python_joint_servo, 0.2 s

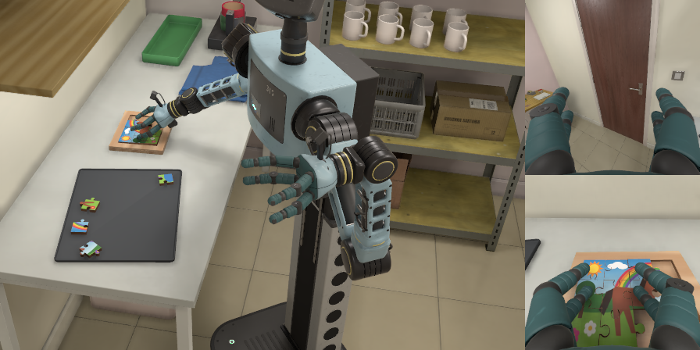R joints -44 28 34 79 131 -12 5, 259 -653 51, 75 -41 -53, -49 -87 -3, 59, tips 19 -38 131, 19 38 131, -19 38 131, -19 -38 131. L joints 3 45 73 132 -97 85 -100, 360 471 627, 99 -8 -7, -9 -99 -12, 112, tips 19 66 131, 19 -66 131, -19 -66 131, -19 66 131. Torso joints 832. Base. Camera 802 1315 1381, -37 -71 -60, -90 43 4
right.servo_j([-0.774, 0.484, 0.599, 1.373, 2.279, -0.206, 0.089])
right.gripper.move(0.059)
right.move_thumb(0.019, -0.038, 0.131)
right.move_index(0.019, 0.038, 0.131)
right.move_middle(-0.019, 0.038, 0.131)
right.move_ring(-0.019, -0.038, 0.131)
left.servo_j([0.059, 0.779, 1.282, 2.303, -1.691, 1.491, -1.743])
left.gripper.move(0.112)
left.move_thumb(0.019, 0.066, 0.131)
left.move_index(0.019, -0.066, 0.131)
left.move_middle(-0.019, -0.066, 0.131)
left.move_ring(-0.019, 0.066, 0.131)
torso.move(0.832)
base.move(0.000, 0.000, 0.000)

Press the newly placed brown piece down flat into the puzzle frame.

right.servo_j([-0.835, 0.510, 0.587, 1.442, 2.276, -0.146, 0.131])
right.gripper.move(0.060)
left.servo_j([0.060, 0.779, 1.283, 2.301, -1.690, 1.492, -1.744])
